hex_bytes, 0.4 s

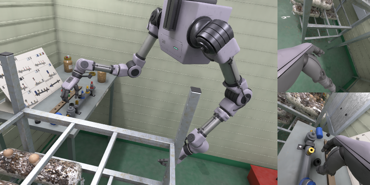R -343 607 934, 1 100 0, -56 0 -83, 49, tips 15 15 124, 23 78 125, 5 80 125, -11 40 66, -27 38 59. L 256 788 742, -57 44 70, 34 -64 69, 96, tips 15 12 123, 26 -105 124, 5 -106 125, -16 -106 122, -40 -102 103. Base. Camera 1546, 6 48 88, 99 -13 0

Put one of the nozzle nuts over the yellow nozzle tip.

7F580587E8008008009508018657F37F77AC7F38007E37F480080D7E5800800800800800800800800800000800800800800800800800800800800800800800800800800800800
